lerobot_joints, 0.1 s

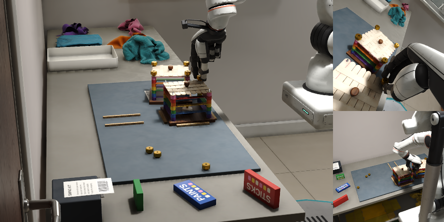R joints -6 4 123 -63 75 99, 497 -87 140, 1 0 -100, 0 -100 0, 9, tips 16 51 176, 34 84 178, 8 79 177, -14 61 79, -31 59 72. Torso joints 482. Base. Camera 981 1705 711, -18 -92 -36, -98 20 0
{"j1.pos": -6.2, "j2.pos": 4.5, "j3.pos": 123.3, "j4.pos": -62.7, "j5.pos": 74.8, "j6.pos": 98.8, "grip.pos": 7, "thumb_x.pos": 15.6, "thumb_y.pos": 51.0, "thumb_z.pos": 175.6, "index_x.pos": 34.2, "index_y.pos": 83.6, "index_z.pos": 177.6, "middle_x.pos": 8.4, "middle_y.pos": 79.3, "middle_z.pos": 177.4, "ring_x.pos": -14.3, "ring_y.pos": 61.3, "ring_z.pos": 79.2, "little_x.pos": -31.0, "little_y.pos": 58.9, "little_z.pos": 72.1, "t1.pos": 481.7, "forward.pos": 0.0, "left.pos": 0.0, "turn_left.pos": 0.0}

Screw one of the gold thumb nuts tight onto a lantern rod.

{"j1.pos": -5.0, "j2.pos": 13.3, "j3.pos": 112.1, "j4.pos": -59.5, "j5.pos": 92.2, "j6.pos": 106.3, "grip.pos": 0, "thumb_x.pos": 24.7, "thumb_y.pos": 63.8, "thumb_z.pos": 172.2, "index_x.pos": 32.4, "index_y.pos": 75.9, "index_z.pos": 175.0, "middle_x.pos": 8.4, "middle_y.pos": 75.9, "middle_z.pos": 176.1, "ring_x.pos": -14.5, "ring_y.pos": 61.7, "ring_z.pos": 78.7, "little_x.pos": -30.4, "little_y.pos": 58.9, "little_z.pos": 72.2, "t1.pos": 481.6, "forward.pos": 0.0, "left.pos": -0.1, "turn_left.pos": 0.0}
